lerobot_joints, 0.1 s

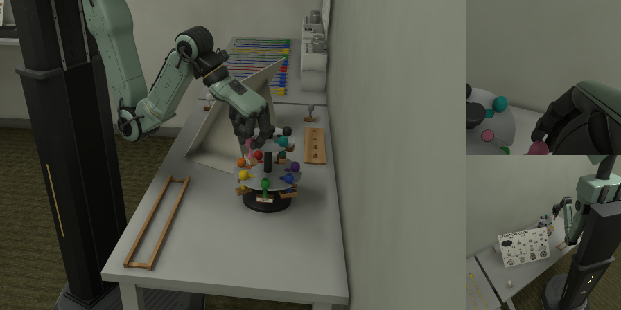R joints 7 7 137 8 -106 0, 524 -5 234, 2 8 -100, 100 -1 2, 16, tips 19 38 148, 31 74 150, 8 73 150, -14 52 67. Torso joints 688. Base. Camera 1007 -879 728, -46 75 -47, 86 52 0
{"j1.pos": 7.3, "j2.pos": 7.2, "j3.pos": 137.3, "j4.pos": 8.1, "j5.pos": -106.5, "j6.pos": 0.1, "grip.pos": 14, "thumb_x.pos": 19.1, "thumb_y.pos": 38.3, "thumb_z.pos": 148.5, "index_x.pos": 31.0, "index_y.pos": 73.7, "index_z.pos": 150.2, "middle_x.pos": 7.7, "middle_y.pos": 73.0, "middle_z.pos": 149.5, "ring_x.pos": -14.2, "ring_y.pos": 52.2, "ring_z.pos": 67.0, "t1.pos": 687.6, "forward.pos": 0.0, "left.pos": 0.0, "turn_left.pos": 0.0}

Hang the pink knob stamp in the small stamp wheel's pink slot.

{"j1.pos": 5.8, "j2.pos": 6.0, "j3.pos": 136.7, "j4.pos": 6.1, "j5.pos": -105.8, "j6.pos": 2.3, "grip.pos": 1, "thumb_x.pos": 20.2, "thumb_y.pos": 48.5, "thumb_z.pos": 145.5, "index_x.pos": 29.8, "index_y.pos": 67.0, "index_z.pos": 148.3, "middle_x.pos": 7.9, "middle_y.pos": 69.2, "middle_z.pos": 147.7, "ring_x.pos": -14.3, "ring_y.pos": 52.3, "ring_z.pos": 67.0, "t1.pos": 687.7, "forward.pos": 0.1, "left.pos": 0.0, "turn_left.pos": 0.0}
